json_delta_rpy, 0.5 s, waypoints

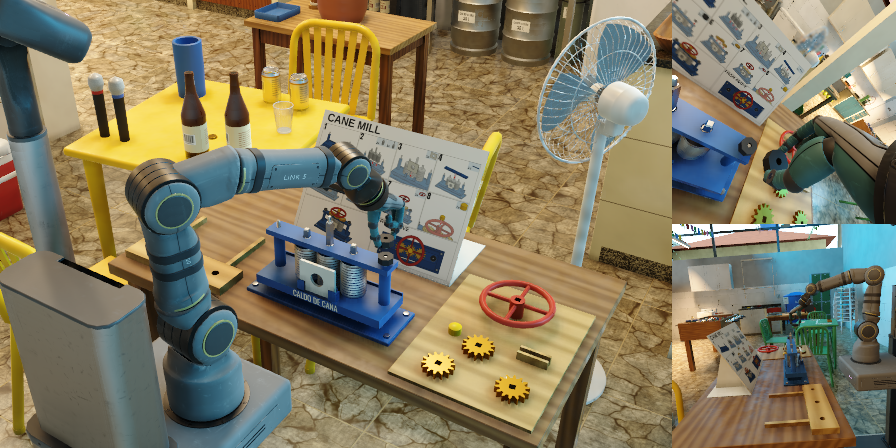R 405 -157 222, 0 -2 -100, 96 -29 0, 16, tips 13 19 104, 13 56 105, 5 38 53. Base. Camera -652 -720 985, 72 46 -52, 53 -85 0

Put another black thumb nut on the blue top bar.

{"arm": {"position": {"x": 13.5, "y": 108.0, "z": 23.4}, "rotation": {"roll": 0.6, "pitch": 0.5, "yaw": 37.7}, "grip": 0.01, "thumb": {"thumb_x": 0.8, "thumb_y": 10.5, "thumb_z": -1.9}, "index": {"index_x": 1.3, "index_y": -10.4, "index_z": -2.6}, "middle": {"middle_x": 0.0, "middle_y": 0.0, "middle_z": -0.1}}, "base": {"forward": 0.1, "left": -0.2, "turn_left": 0.0}}
